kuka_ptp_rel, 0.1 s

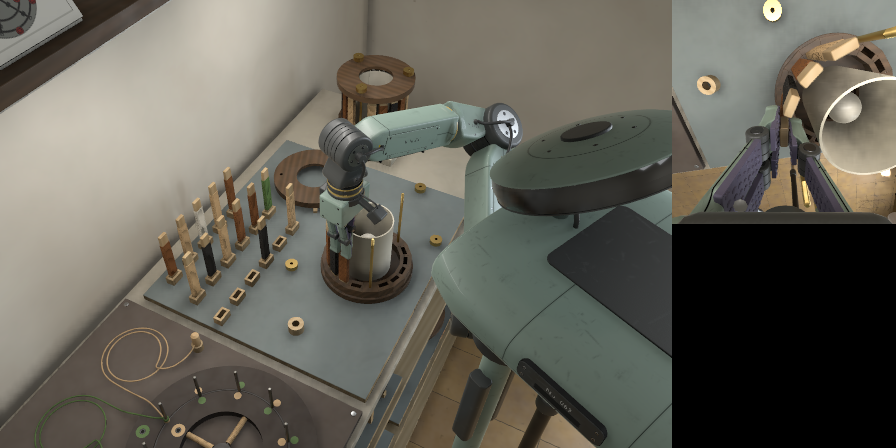R joints 50 109 -53 127 -51 105 -106, 495 106 1026, 0 0 -100, 26 -96 0, 8. Torso joints 601. Base. Camera -141 603 1916, 56 -42 -72, -60 -80 0

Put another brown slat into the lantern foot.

GRIP(23.4)
